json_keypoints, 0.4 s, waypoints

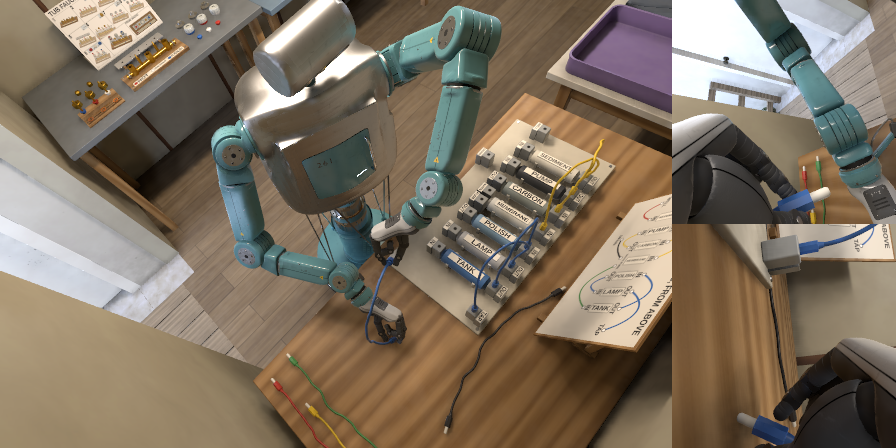R 564 -99 33, 61 -24 -76, 61 75 25, 14, tips 16 27 125, 16 68 125, 6 44 74. L 467 -26 310, 40 -24 -88, 52 85 0, 2, tips 15 -35 124, 16 -60 125, 7 -45 62. Base. Camera 795 -135 1147, -50 4 -87, 42 89 -20
{"right": {"points": [490.9, -69.6, 124.0, 553.3, -111.3, 28.8, 574.0, -86.1, 37.3], "thumb": [15.8, 27.1, 124.6], "index": [15.5, 67.6, 125.2], "middle": [6.2, 43.9, 73.6]}, "left": {"points": [418.5, 2.8, 416.4, 472.5, -16.7, 310.5, 460.7, -35.8, 310.4], "thumb": [15.0, -35.2, 124.0], "index": [15.6, -60.1, 125.1], "middle": [6.5, -45.1, 62.5]}, "base": [0.0, 0.0, 0.000]}

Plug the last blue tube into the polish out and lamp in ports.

{"right": {"points": [490.1, -70.0, 123.0, 556.1, -107.8, 29.5, 570.5, -90.2, 35.4], "thumb": [14.6, 35.1, 124.6], "index": [14.6, 62.2, 125.2], "middle": [6.2, 44.1, 73.8]}, "left": {"points": [418.5, 2.8, 416.4, 471.9, -17.8, 310.5, 461.4, -34.8, 310.4], "thumb": [17.3, -50.7, 118.9], "index": [18.7, -45.1, 120.0], "middle": [6.4, -45.1, 63.2]}, "base": [0.0, 0.1, 0.000]}
